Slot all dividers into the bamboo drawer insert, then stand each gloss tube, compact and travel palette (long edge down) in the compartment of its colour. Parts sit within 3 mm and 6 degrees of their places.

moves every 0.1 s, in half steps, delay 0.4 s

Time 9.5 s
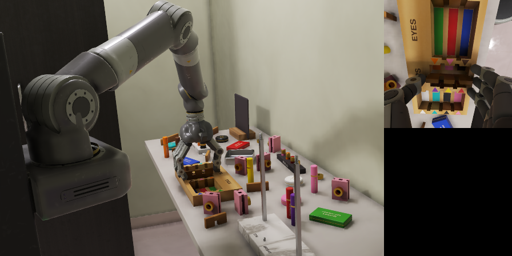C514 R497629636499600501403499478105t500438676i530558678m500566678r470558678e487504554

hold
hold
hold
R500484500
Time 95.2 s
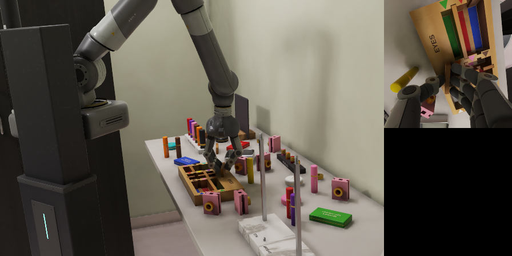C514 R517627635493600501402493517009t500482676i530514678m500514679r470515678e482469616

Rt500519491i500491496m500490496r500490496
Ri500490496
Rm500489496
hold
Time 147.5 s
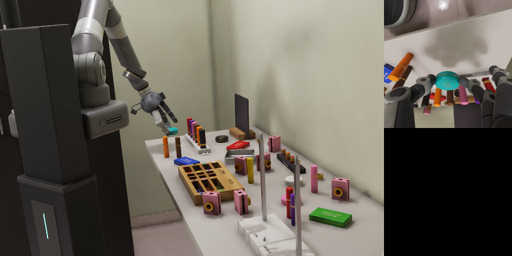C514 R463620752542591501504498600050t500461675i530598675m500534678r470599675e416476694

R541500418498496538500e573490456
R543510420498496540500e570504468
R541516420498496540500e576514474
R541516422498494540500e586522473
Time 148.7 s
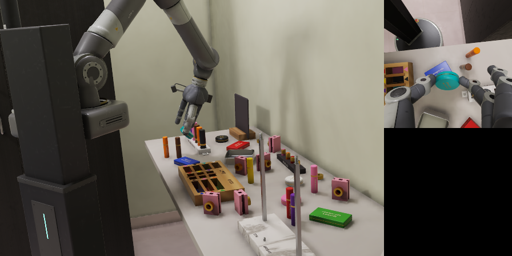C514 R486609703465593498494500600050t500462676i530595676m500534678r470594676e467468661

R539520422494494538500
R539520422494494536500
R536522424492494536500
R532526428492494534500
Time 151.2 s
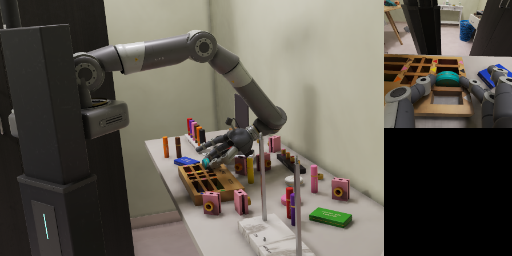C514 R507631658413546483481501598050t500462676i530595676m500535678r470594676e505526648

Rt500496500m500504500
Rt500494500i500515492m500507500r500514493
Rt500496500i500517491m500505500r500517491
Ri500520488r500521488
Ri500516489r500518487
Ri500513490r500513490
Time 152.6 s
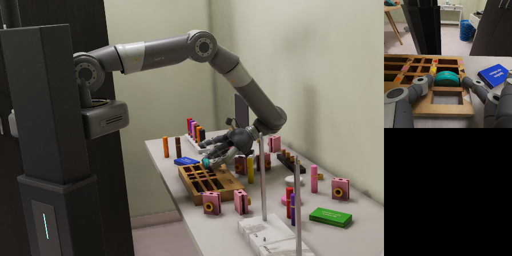C514 R506631658413546483481501598064t500455676i530624658m500543678r470622659e505526648

Rt500505500i500502498m500495500
Rt500505500m500495500
Rt500505500
Rt500502500i500503497
Rt500506499i500500499m500491498r500495504
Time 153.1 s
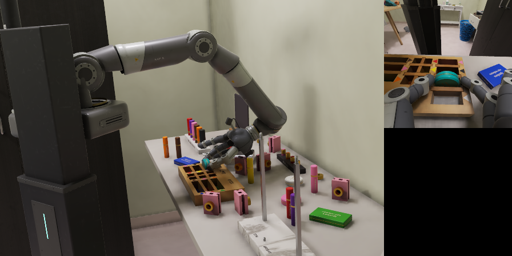C514 R506631658413546483481501598057t500458676i530621660m500538678r470622660e505526648

R500500500t500510498i500496503m500484496r500493506
Rt500511497i500493506m500483495r500493506
Rt500513497i500493505m500482496r500492506
Rt500513497i500495503r500492506
Ri500496503r500492506
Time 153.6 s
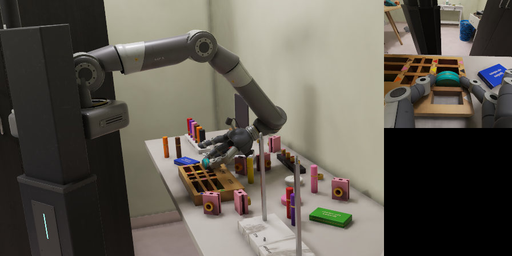C514 R507631658413546483481501598052t500461676i530622660m500536678r470624657e505526648

Ri500493504r500492505
Ri500493504r500492505
R500496500i500496502r500492505
R502494500i500496502r500492505
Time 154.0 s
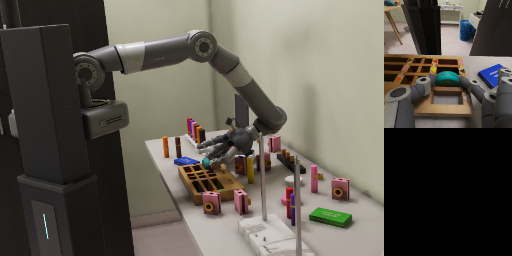C514 R507631658413546483481501598049t500462676i530611668m500534678r470614665e505526648

Ri500495503
R502498502
R502502502
R500506500
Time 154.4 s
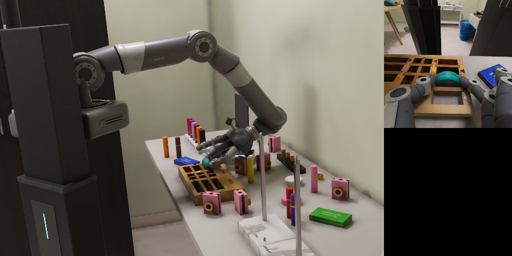C514 R507631658413546483481501598049t500462676i530604672m500534678r470605671e505526648

R500504500
Rt500509498m500487497
Rt500503499m500495499
Rt500499500m500501500
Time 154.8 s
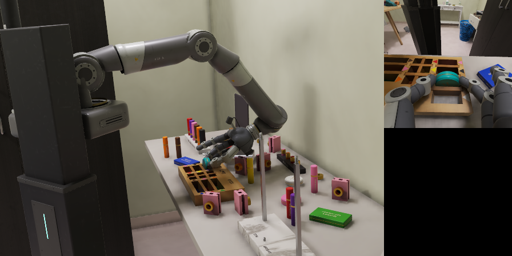C514 R507631658413546483481501598049t500462676i530599675m500534678r470599675e505526648

Rt500498500m500502500
Rt500497500m500503500
Rt500496500m500504500
Rt500493500i500513492m500507500r500512492
Ri500519488r500519488
Rt500497500i500519487r500519487
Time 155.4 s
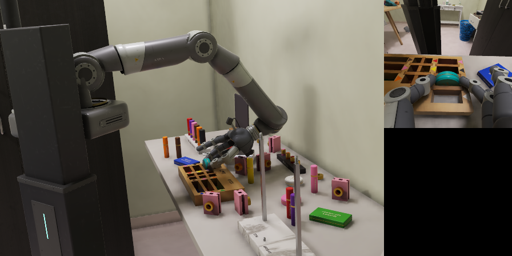C514 R507631658413546483481501598052t500460676i530599675m500536678r470599675e505526648

Ri500512491r500514490
Ri500506495
Ri500508493r500508493
Ri500508493r500505496
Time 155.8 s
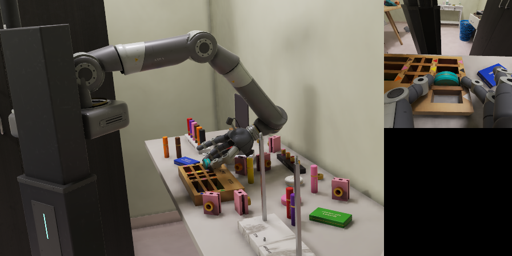C514 R507631658413546483481501598063t500455676i530609670m500541678r470608670e505526648

Ri500505496r500504496
Ri500503497
R500496500
R500478500
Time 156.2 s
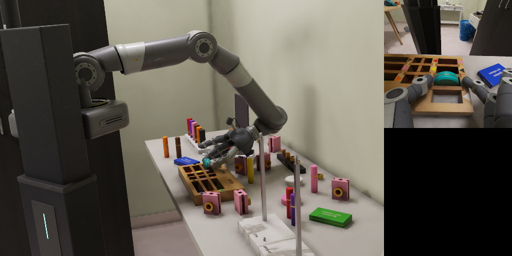C514 R507631658413546483481501598066t500454676i530619662m500543678r470621661e505526648

R500456502t500498500m500503500
R501428510500500498500
R503414522500502492500e477416509
R505434550503504480500e469414520
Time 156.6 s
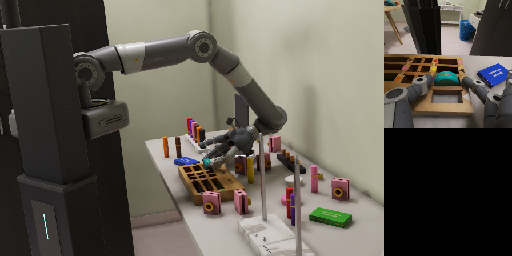C514 R507631658413546483481501598066t500454676i530624657m500543678r470624657e505526648

R506466574506504470500
R509488589506504466500
R509500589506506464500
R507504589506506464500
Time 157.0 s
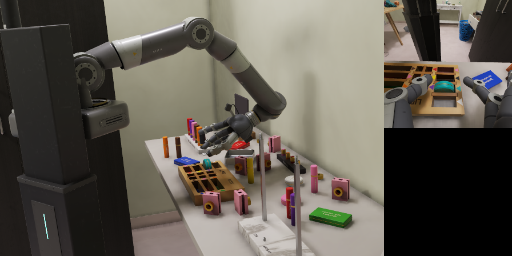C514 R508617661414549484482501598069t500453676i530625657m500545678r470625657e502512648

R509504591506506462500
R509506591506506462500
R507506589506506462500
R507506589506506462500
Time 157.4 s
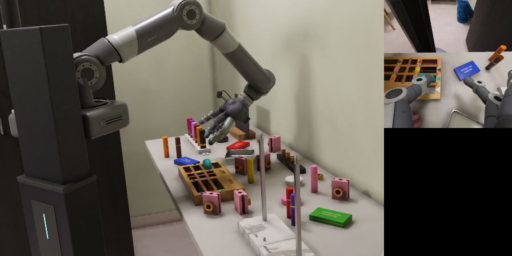C514 R510613679429569489485501599070t500452676i530625657m500546678r470625657e494498655

R507504589506504462500
R507506589506504462500
R509508591504506460500
R507508591504506460500
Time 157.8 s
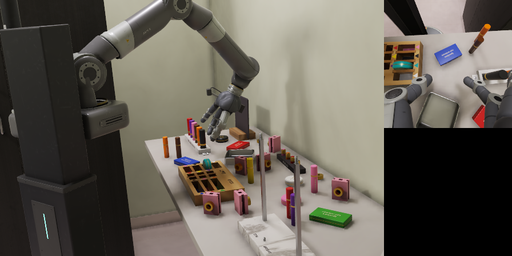C514 R512615699450586494490501599070t500452676i530625657m500546678r470625657e485489663

R505508590504504462500
R507508589504504462500
R509508589502504462500
R507510589500504460500e422522572
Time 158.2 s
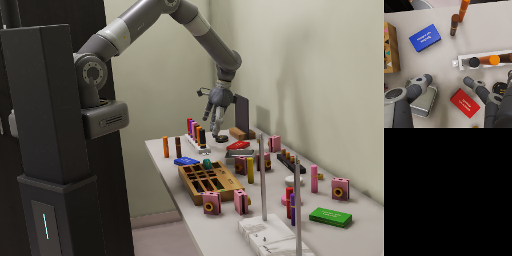C514 R514617720476597499494500600070t500452676i530625657m500546678r470625657e474484672

R507512591500504460500e416532573
R507510591502502460500e416546575
R509514587500502462500
R506532578500502466500
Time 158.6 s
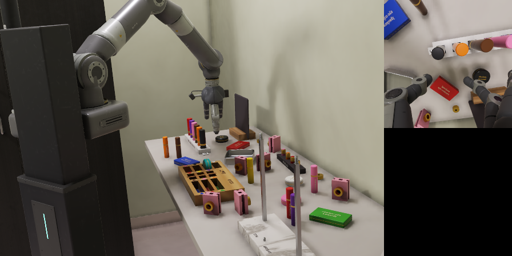C514 R516618740504600501498499600070t500452676i530625657m500546678r470625657e461485685

R504552564500502470500
R504556536501500482500
R503548512500500492500
R504528500
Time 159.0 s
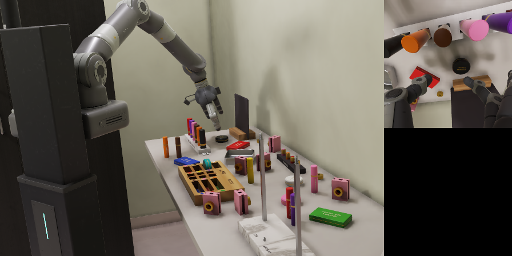C514 R519620760531595501501498600070t500452676i530625657m500546678r470625657e444495701

R502510500500498498500
hold
hold
hold
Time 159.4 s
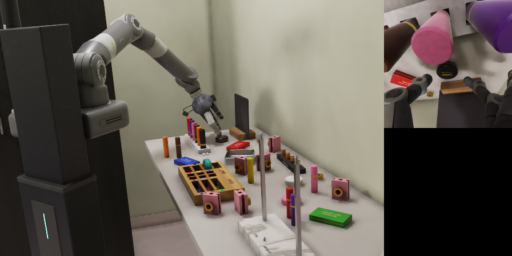C514 R519631769544590500503498600070t500452676i530625657m500546678r470625657e437510709

hold
R498514496
R498526496500500498500
R498530498
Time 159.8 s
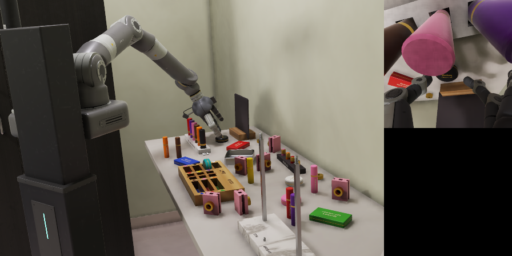C514 R520632769545589501502498600070t500452676i530625657m500546678r470625657e436511709

R498526500
R500516498
R500504500502500500500
hold
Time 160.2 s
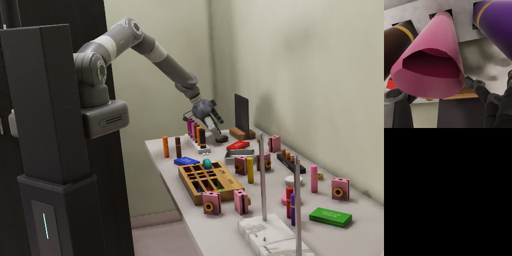C514 R519636769545589501502498600070t500452676i530625657m500546678r470625657e436513710

Rt500504500m500496500
R500504500t500512500m500488500
hold
Rt500503500m500499500
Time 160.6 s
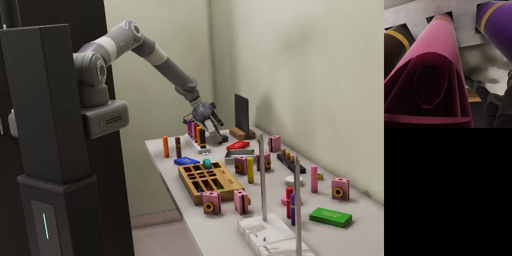C514 R519639769546589501502498600070t500452675i530625657m500546678r470625657e436516710

Rt500504500i500498502m500495499r500498502
Rt500508499i500493506m500488498r500494505
Rt500514498i500493506m500480496r500493506
Ri500492506m500484496r500492506
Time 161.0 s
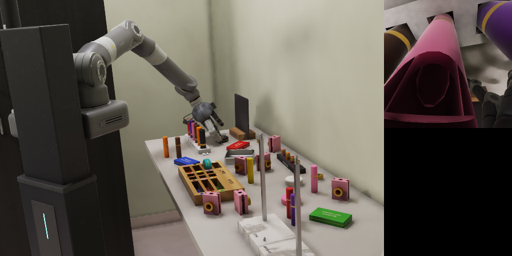C514 R519638768546589501502498600054t500459676i530625657m500536678r470625657e436516710

Rt500514497i500492506m500484496r500492506
Ri500492506r500492506
Ri500492505r500492505
Ri500492505r500492505
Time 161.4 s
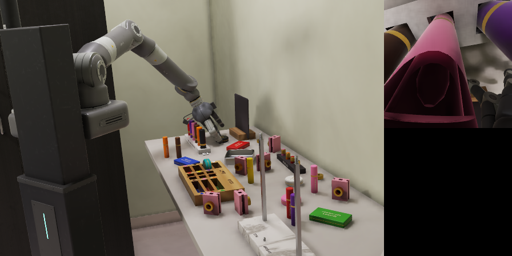C514 R519638768546589501502498600050t500459676i530619662m500533678r470619661e436516710

Ri500492505r500492505
R500500502i500492505r500492505
R500484500i500492505r500492505
R500460498t500514498i500493504r500492504
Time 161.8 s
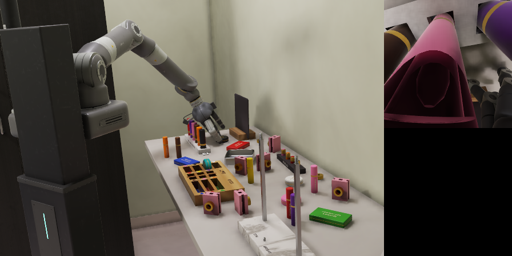C514 R519639768546589501502498600050t500460675i530609669m500533678r470610668e436516710

R498430492500500504500
R497410482500500508500
R496408464499500514500i500498501m500483495r500497501
R493418444499498522500
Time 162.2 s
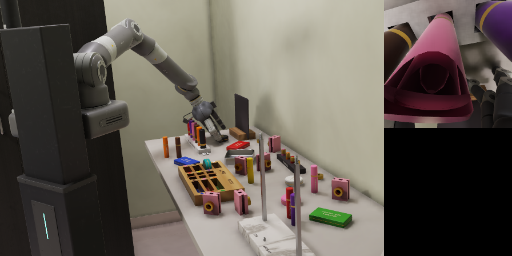C514 R519637769545589501502498600050t500460675i530602673m500533678r470602673e436514710

R490436427498498528500
R489456417498496534500
R487478411498496538500
R487492411498496538500
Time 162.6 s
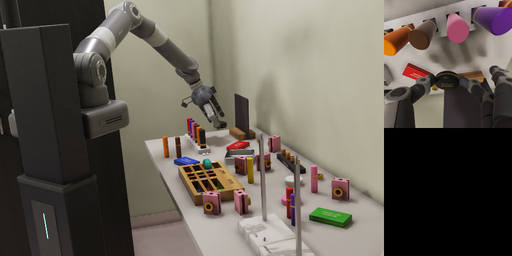C514 R518618763538592502501498600050t500461676i530598675m500534678r470595676e437498704

R485498411498496538500
R485500411498496538500
R487502411498498538500
R487502411496496538500e555502455
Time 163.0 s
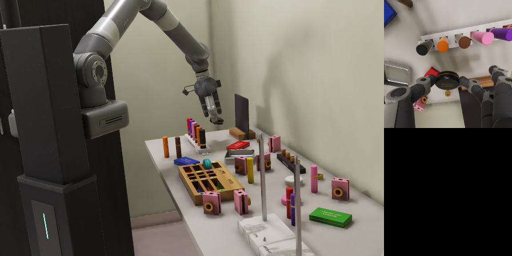C514 R515610744515599502499498600050t500461676i530598676m500535678r470594676e450481689

R487502411496496538500e550510459
R485504413496496538500e552516459
R487504411496496538500e554520461
R487504411496496538500e552524463
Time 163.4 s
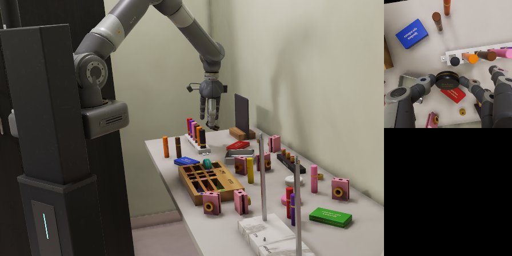C514 R511610725488599501496499600050t500461676i530598676m500535678r470594676e463476675

R485504411496496538500e550530465
R485504411496496538500
R487504413494494538500
R485506413494494538500
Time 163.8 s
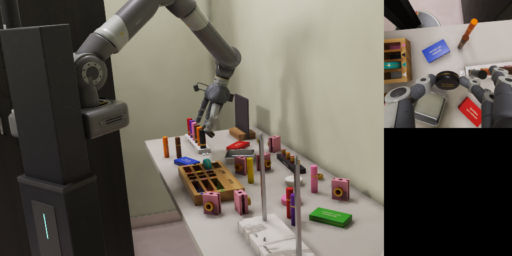C514 R507610706461592497492500600050t500461676i530598676m500535678r470594676e474478666

R485506413494496536500
R485506411494496536500
R485506413494494536500
R485512417494494536500
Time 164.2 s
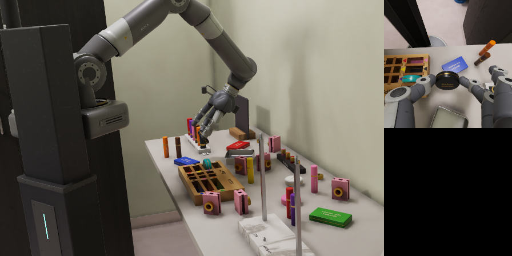C514 R503611686438578493488500599050t500461676i530597676m500535678r470594676e484485658

R486532429494496530500
R489554445495496524500
R494556470495496514500
R497544490
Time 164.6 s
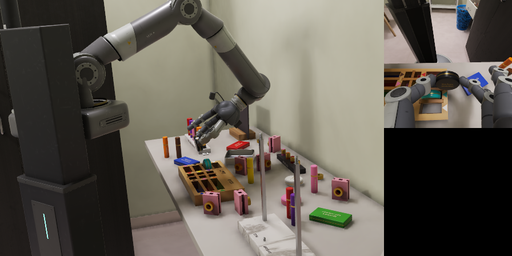C514 R499612666420558488485500599050t500461676i530597676m500535678r470594676e494495651

R498524498
R500508500500500500500
hold
R500498500
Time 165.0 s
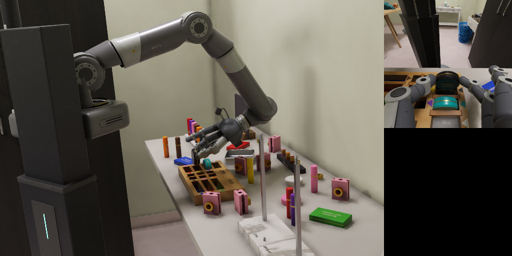C514 R497622656412545484482501598050t500461676i530597676m500535678r470594676e501510647

hold
R500492500
R502488500500500498500
R504492500
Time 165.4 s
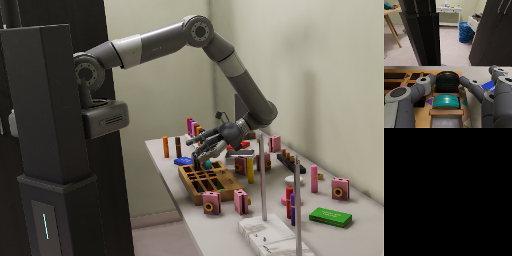C514 R497624656412545484482501598050t500461676i530597676m500535678r470594676e502514648

R504498500500500498500
hold
hold
hold
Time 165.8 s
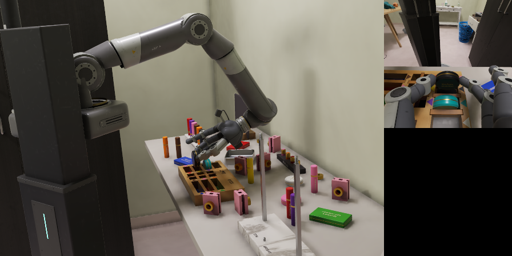C514 R498622656413546484482501598050t500461676i530597676m500535678r470594676e502512648

R498510500500498500500
R496520500
R498528500
R500530500
R500528500
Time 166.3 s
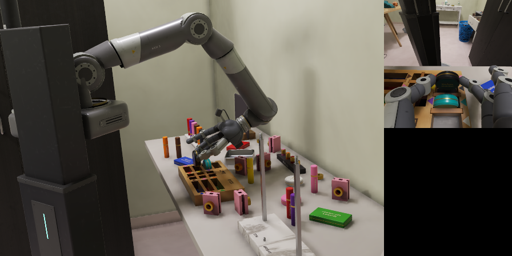C514 R498622656413547484482501598050t500461676i530597676m500535678r470594676e502511648

R500524500
R500512500
hold
hold
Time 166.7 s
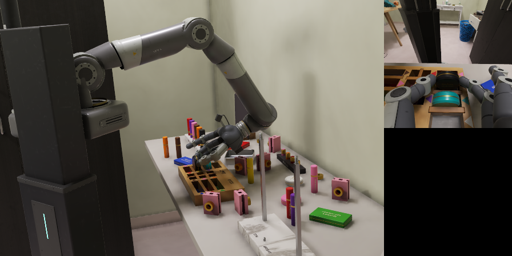C514 R498627656413547483481501598050t500461676i530597676m500535678r470594676e503516648

R500500500t500509498m500486496
Rt500503499m500495499
Rt500499500m500501500
Rt500498500m500502500
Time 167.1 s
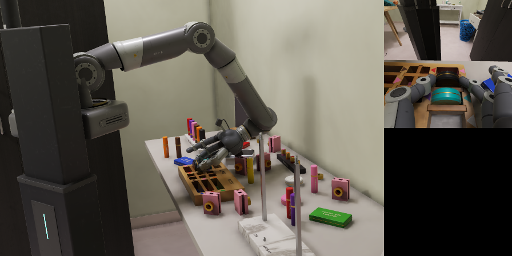C514 R498631656413546483481501598050t500461676i530597676m500535678r470594676e503519648

Rt500497500m500503500
Rt500496500m500504500
Rt500494500i500513492m500506500r500514493
Rt500496500i500520487r500517491
Ri500520487r500517490
